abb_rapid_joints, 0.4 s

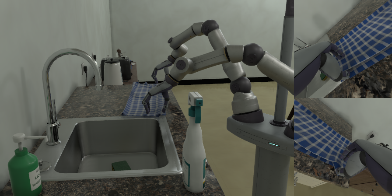R joints 80 10 89 42 37 -72, 155 -746 936, 7 -5 -100, 78 -62 8, 33, tips 17 27 137, 25 76 138, 5 76 138, -14 77 134. L joints -52 64 62 -29 34 27, 522 -303 934, 0 -3 -100, -75 67 -2, 57, tips 17 -22 136, 27 -95 138, 5 -96 137, -16 -96 134. Camera 1336 766 1387, -55 -78 -28, -81 58 -3
T_ROB_R: MoveAbsJ [80.3,10.0,88.5,42.4,37.3,-72.1], vmax, fine, tool0;
T_ROB_R: g_MoveTo 32.5;
T_ROB_R: Set_thumb [16.7,27.1,136.7];
T_ROB_R: Set_index [24.7,75.9,138.2];
T_ROB_R: Set_middle [5.5,76.4,137.7];
T_ROB_R: Set_ring [-14.1,77.0,133.7];
T_ROB_L: MoveAbsJ [-51.7,64.2,62.4,-29.1,33.6,27.1], vmax, fine, tool0;
T_ROB_L: g_MoveTo 57.2;
T_ROB_L: Set_thumb [16.6,-22.0,136.3];
T_ROB_L: Set_index [26.5,-95.5,137.8];
T_ROB_L: Set_middle [5.5,-95.9,137.4];
T_ROB_L: Set_ring [-15.8,-96.2,134.1];

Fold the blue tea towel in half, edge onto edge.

T_ROB_R: MoveAbsJ [80.5,10.7,88.9,43.4,36.7,-73.5], vmax, fine, tool0;
T_ROB_R: g_MoveTo 18.1;
T_ROB_R: Set_thumb [17.3,34.0,135.4];
T_ROB_R: Set_index [24.4,71.1,137.2];
T_ROB_R: Set_middle [5.5,73.2,137.1];
T_ROB_R: Set_ring [-14.2,75.3,133.7];
T_ROB_L: MoveAbsJ [-51.6,64.0,62.9,-29.3,33.2,27.4], vmax, fine, tool0;
T_ROB_L: g_MoveTo 57.4;
T_ROB_L: Set_thumb [16.5,-22.0,136.1];
T_ROB_L: Set_index [26.3,-95.7,137.8];
T_ROB_L: Set_middle [5.5,-96.2,137.5];
T_ROB_L: Set_ring [-16.1,-96.4,134.1];
